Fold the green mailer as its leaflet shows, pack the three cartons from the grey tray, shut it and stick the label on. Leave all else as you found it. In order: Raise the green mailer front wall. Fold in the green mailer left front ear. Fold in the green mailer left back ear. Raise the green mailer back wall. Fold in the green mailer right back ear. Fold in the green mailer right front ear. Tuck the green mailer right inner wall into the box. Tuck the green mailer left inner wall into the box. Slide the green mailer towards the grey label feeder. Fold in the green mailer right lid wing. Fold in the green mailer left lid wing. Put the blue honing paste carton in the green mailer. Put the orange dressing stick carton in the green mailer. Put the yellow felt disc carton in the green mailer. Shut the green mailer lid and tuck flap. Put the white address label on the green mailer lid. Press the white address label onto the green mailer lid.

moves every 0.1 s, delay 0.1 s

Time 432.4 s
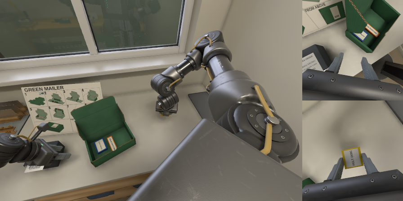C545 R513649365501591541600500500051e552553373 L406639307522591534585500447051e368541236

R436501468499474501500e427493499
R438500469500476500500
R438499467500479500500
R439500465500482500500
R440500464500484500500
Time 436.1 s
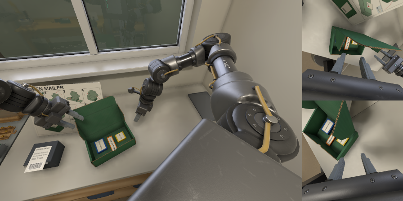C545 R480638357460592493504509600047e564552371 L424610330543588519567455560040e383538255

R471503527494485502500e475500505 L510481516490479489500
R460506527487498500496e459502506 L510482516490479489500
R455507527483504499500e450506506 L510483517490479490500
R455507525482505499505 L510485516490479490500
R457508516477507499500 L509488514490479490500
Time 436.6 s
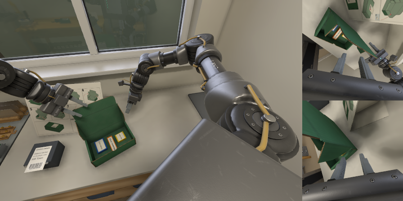C545 R459641372460585467496535594043e544555373 L430601339552583522525461588036e389539260

R457510504471509498516 L508491512489479489497
R459511491466510498500 L504494511489479489497
R463512483464511498517 L502497511490479490500
R471511479463511498500 L502500510490478490500
R479509479464511498523 L503501509490478490500
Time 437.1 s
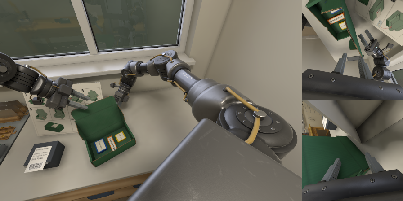C545 R442646366455558432511579560072e514573366 L432599345557577527487476596033e391544262

R488507480465511498500 L502502507490479490500
R494506481467510498514 L501501508490479490500
R497505482475507499500 L500502508490479490500
R497504483483505499500 L501502508490480490500
R498501490492503500500 L500501504494488494500
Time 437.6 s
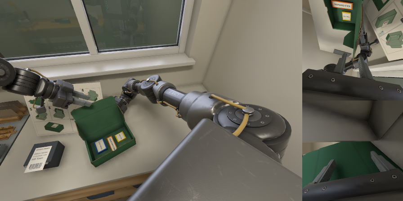C545 R438650357445521419519597512100e505592356 L433600349559573535449500586033e389552262

R499500496
R500499500500500500500
L500500500500500500500
hold
hold
R500500499 L509510505
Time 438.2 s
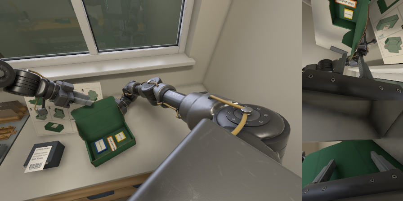C545 R437650356444519419519598510100e505593356 L432600349559572536446502584033e389553262

R501500498 L518520510500500500493
L521524512
R502500500499500499500 L516520511501500501478
L508511508507500504500
L501503503514500508492
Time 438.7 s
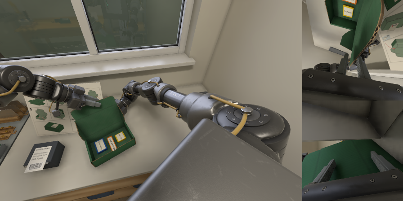C545 R438650355444519419520598509100e506592356 L440610354558572538446499584011e394559265

L500500496523500514500
L504501490529500519500e468534466
L509502486535500522497e471541463
R500500500 L511505485539500524500e477547461
L510506486539500524503
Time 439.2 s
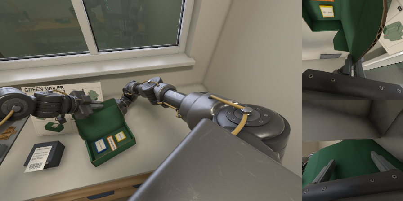C545 R438649355444519419520598509100e506592357 L443610351538561569455447572006e380576250

L508508488536500522500
L507509490534500521500
L505512491533499520500e514560470
L503515494532499520500e522555476
L502515496531499520500
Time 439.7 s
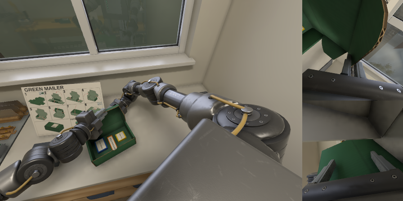C545 R438649355444519419520598509100e506592357 L447615345522516596487403519009e383604234

L502516496528499519500
R500500499500500501500 L502517496521499514516
R502499497503499504500 L503521495508500505500
R504499496507498507500 L505525492495500496530
R505498495510497511500 L509525486485500490500
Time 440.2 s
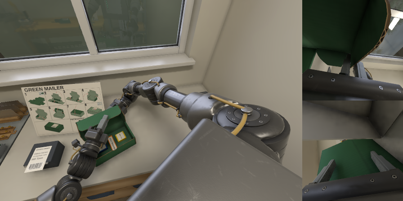C545 R438650355444520419516598512100e509591358 L448623342520493598504400492028e392618228

R506498494513497514500 L513523480480500488505e494500491
R508499493515496517500 L516524476476500486500e491496493
R509500494516495518500 L517524475475500484500e490493496
R509502494517495519500 L515526477476501485500
R508503494517495518500 L513527481479501487490
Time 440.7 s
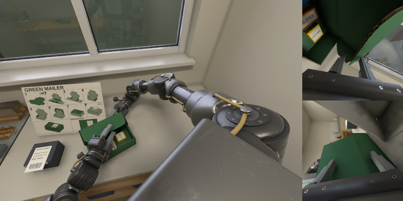C545 R442649351444524421488592537100e523590364 L455634331522524595480406528040e388617225

R508504493516494517500 L510525486484500491500
R508504494514494516500 L507522490489500494476
R507505495513495515500 L504520494492500496500
R506505496512495513500 L502518498494500497490
R506505496511495511500 L500515501
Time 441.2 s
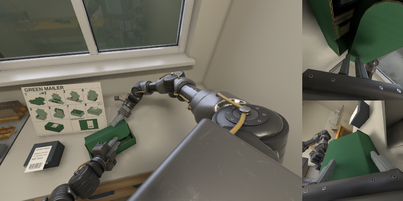C545 R446651348443529423456569558100e531590366 L460646324526541587468418548005e388617224

R505505497510496510500 L500514501499501499495
R506506496510496511500 L500511500
R506507496511495511500 L501508498
R506508497511495511500 L502502497
R506509497512495511500 L503497495
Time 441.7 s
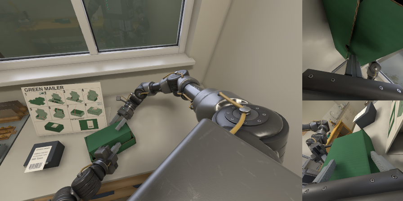C545 R448653347442531425440546565100e535588367 L461651322528542586468419550000e389619222

R505510497512494512500 L505494491
R505509498512494512500 L506492485e497500495
R504508499512494511500 L503486481
R504507499510495509500 L497481480
R502505500506497507500 L488478478
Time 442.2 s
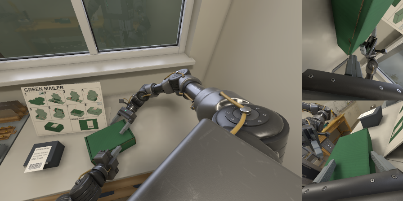C545 R450656346443535426428521566100e537588367 L462646315527542587468419549000e387618217

R501503500503498504500 L484479481
R501502500502499501500 L489487489
L496496497
hold
hold
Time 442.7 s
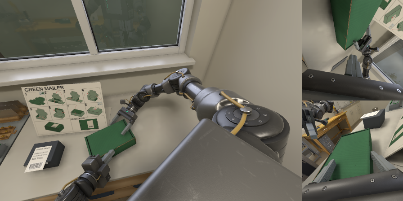C545 R451657346443535426425515565100e537587367 L457640309528542587468419549000e381615213

hold
hold
R502492503 L486502496501501501500
R504480506500501499491 L471503491502503502510
R502469510498506495500 L458503486503504502507e472474469
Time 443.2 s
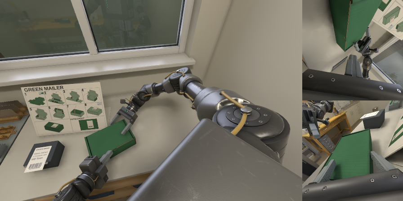C545 R451653347443535426426515565097e539585368 L452640307528541587470418549000e378612208

R499467511495511489479 L453502483504505502509
R497476511493517482500 L452503483504505502500
R494486510490522478484e522497500 L452504483503505502506
R493494509489525476500 L451504484503505502500
R492497508489525476484 L452503484504505502500
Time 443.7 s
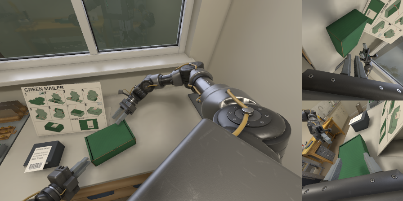C545 R449642353433547443465548581054e550580369 L424642298535536586478414545010e366598190

R492498508489525475500 L450503483504505502500
R493498507489524475484 L451503483504505502505e492479475
R493498507489524476500 L451504483504505502500e493480480
R494499506490524476483 L452504484504505502503
R494499506490525475500 L452504484503505502500
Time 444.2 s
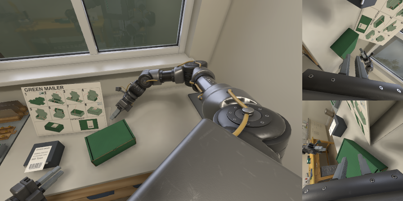C545 R446642356436565459519565573017e549578370 L401644290541532585484410541018e362588177

R494498507489525475483 L452503484503505502500
R495498506489525475500 L451503483504505502500
R496499505490523477500 L452504483504505502505
R498499503494515485500 L452504484504505502500
L455506488503505502500
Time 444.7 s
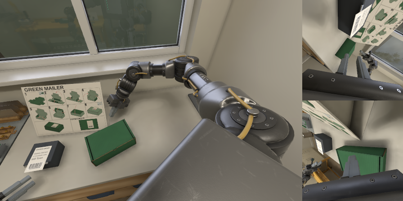C545 R444641359451582469568558545000e538573371 L376646281548528583491407536023e362585173

L467514501503504502500
R500500500 L482522515
L495523520501501500500
L501517518
L502509510
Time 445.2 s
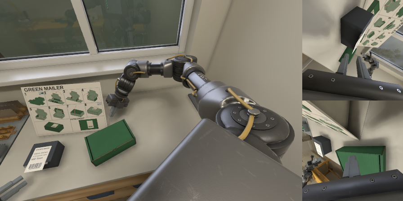C545 R444641359452582469569557544000e538573371 L367654286551526582494406533023e363592185

hold
hold
hold
hold
L503500510
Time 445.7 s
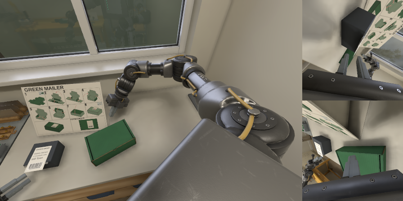C545 R444641359452582469569557544000e537573371 L367655287551526582494406534023e364593186

L505500519500500500493
L506500521
L503501516499500500484
L502500510
L500499505
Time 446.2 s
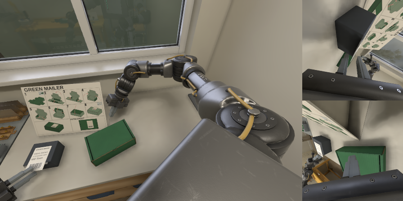C545 R444641359452582469569557544000e537573371 L369655295551526582494406534023e364594192

hold
hold
L500501500500500501497
hold
hold
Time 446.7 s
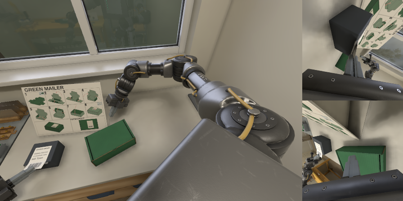C545 R443641359452582469569557544000e537573372 L368654296551525582495405532001e363594193

L501507499
hold
L501503498
L501496497
L500485495
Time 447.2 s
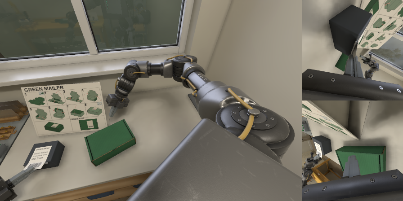C545 R444641359452582469569557544000e537573371 L369653296551526582495406533000e364593192

L499470493
L499463493e490473484
L499463494500500500500e491474485
L499470496
L499478497
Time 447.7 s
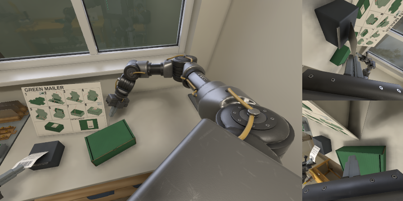C545 R444641359452582469569557544000e537573371 L368637293551527582495406534000e359582184

L500486498
L500493498
hold
hold
hold
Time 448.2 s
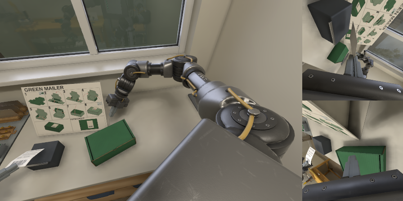C545 R444641359452582469569557544000e537573371 L368633292551527582495406534000e359580183

hold
L514500506500498500500
L530500513500496500500
L542500518500495500500
L545500520500494500500
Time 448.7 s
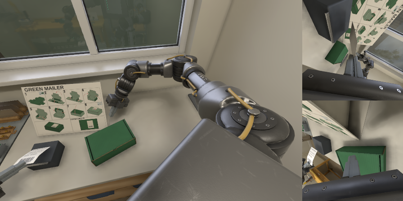C545 R444641359452582469569557544000e537573371 L378633297547526584493406533000e359582183

L548501521500494500500
L548501521500494500500e504513514
L548500521500494500500e505514519
L548500521500493500500e507517521
L548501521500493500500e509521524
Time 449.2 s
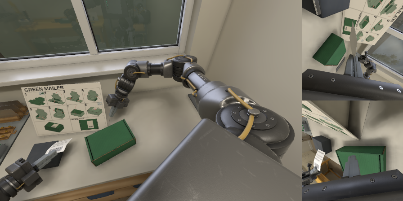C545 R444641359452582469569557544000e537573371 L403634308537527589489406533000e362590190

L549500521500494500500e512524527
L548500521500494500500e515525529
L547500521500494500500e518526532
L547500521500494500500e522528534
L548500521500493500500e526530535
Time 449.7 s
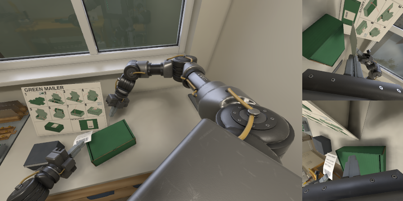C545 R444641359452582469569557544000e537573371 L429634319527527592486406531000e370603206

L548500521501493500500e531530535
L548502521501494500500
L543506519500494500500
L536511516500495500500
L522517510500497500500
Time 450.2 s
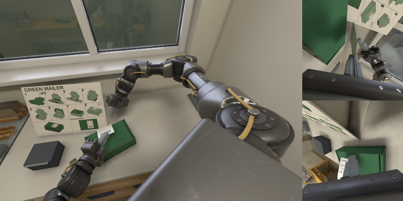C545 R444641359452582469569557544000e537573371 L451637329517526595482406529000e389618222

L507520504
L500519500
R500500497 L500518497
R502504487 L502518495e505506496
R505508474 L504518494e505506496
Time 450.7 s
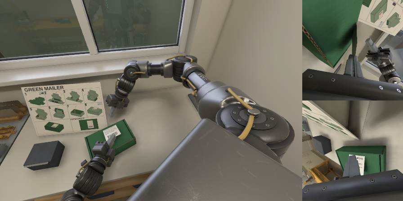C545 R444642357452582469569557544000e538573371 L454646330516526595482406529000e394623221

R506513461500501500500 L504516494
R506518455 L503513494
R506524460 L502510496
R504527471 L501507498
R502523485499500500500
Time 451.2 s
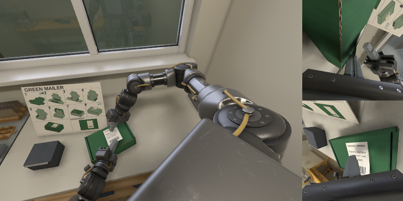C545 R447652338451582470569557544000e540583369 L455653328516526595482406529000e396626219

R501514495 L500501500
R500507500
R499506501
R497505505
R494504510
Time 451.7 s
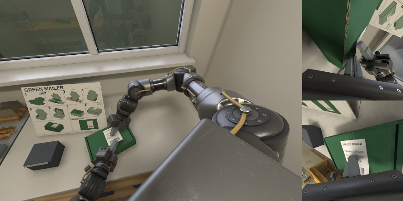C545 R446655337451581468569558543000e539585368 L455653328516527595482406529000e396626219

R492504514
R491504517
R491505518
R491505518
R491504515
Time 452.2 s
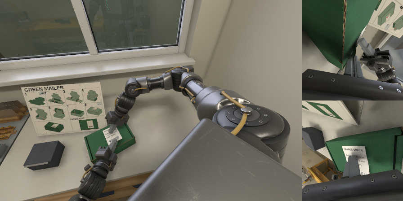C545 R443655343452581467569558543000e536584369 L454653329515526595482406529000e396626220

R491503515
R493500511
R498496504
R505491491e507495502
R512489481e512494503
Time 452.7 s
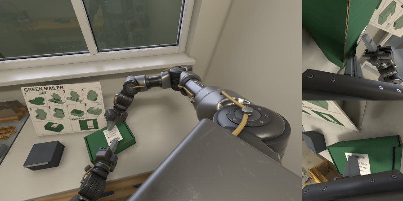C545 R442653344452582469569558543000e536582368 L455653327516526595482406529000e397626219

R515496476
R514504478
R509505487
R503502495
hold
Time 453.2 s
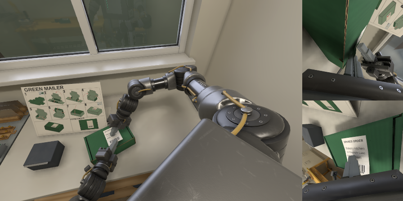C545 R447653336451582469569558543000e541583369 L455653327516526595482406529000e396626219

hold
R501505499
R502510498 L500500500500500500512
R501510498 L500498501
R501508499 L500495501500500500514
R501507499 L502496498
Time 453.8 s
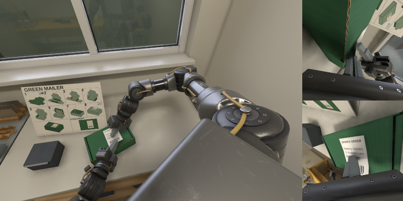C545 R448655335451582469569558543000e541585368 L455652328516527595482406529014e396626219

L504498493
L508499487
L509497480500500500503
L501492471
L490486465501500500516e485497472
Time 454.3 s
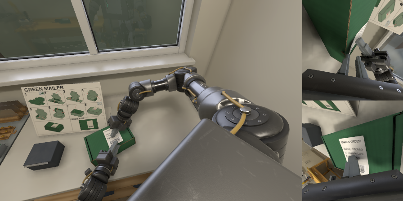C545 R448655335451581469569558543000e541585368 L458650321516527595482406530017e396628213

L477481469e475488473
L470477476500500500518e470480476
R501501498 L466475481e468475478
R502496496 L465475483500500500516e468472477
R506495490 L468477484e471473479
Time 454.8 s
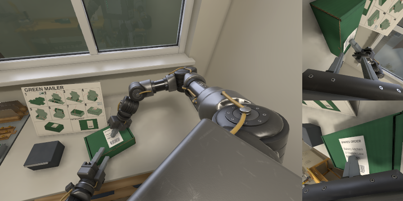C545 R448655335451582469569558543000e541585368 L445640306516527595482406529057e381618200

R509497485 L471478485500500500507e475473480
R509504487 L478483487e481477484
R505510494 L484487491e487483488
R501510498 L491494496e493491493
Le498497498
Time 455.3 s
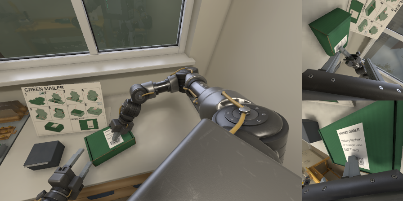C545 R451656330451581469569558543000e543586368 L432630300516527595482406529070e371607193

hold
R501505500
R501501499
R502496497 L500500500
R505495492
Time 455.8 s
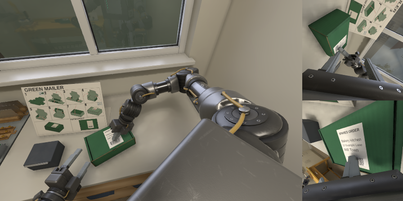C545 R451655330451582469569558543000e543586368 L432631300516527595482406530070e372607193

R508497488
R507505489
R503510494
R500509499
hold
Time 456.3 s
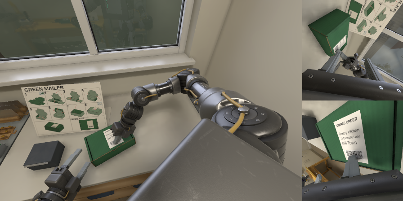C545 R453656326451582469569558543000e545587368 L432630300516527595482406529070e371607193

hold
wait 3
L499501502
hold
hold
hold
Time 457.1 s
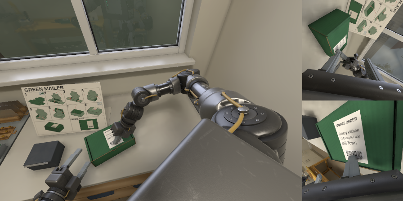C545 R453656326451581469569558543000e545587368 L432631300516527595482406529070e372608193

R505486504500500499510
R510468510500500499523
R517460522
R524467530500500500540
R528473537500500500528
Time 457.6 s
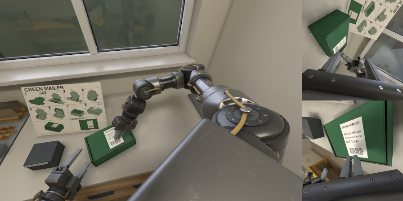C545 R459644332451582469569558543022e554577370 L432631300516527595482406529070e372607193

R528477538500500500532
R527477537e531476499
R525480533500500500513e527478498
R520483527
R515488520
